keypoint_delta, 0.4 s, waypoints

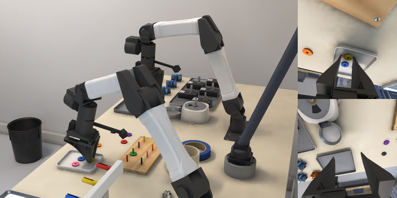R 28 590 1558, -5 100 0, -38 -2 -92, 75. L -199 695 1203, -23 97 5, -20 1 -98, 34. Camera 712, 0 37 93, 100 1 0

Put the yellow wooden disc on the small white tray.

R500500500 L501499500499499492501500503
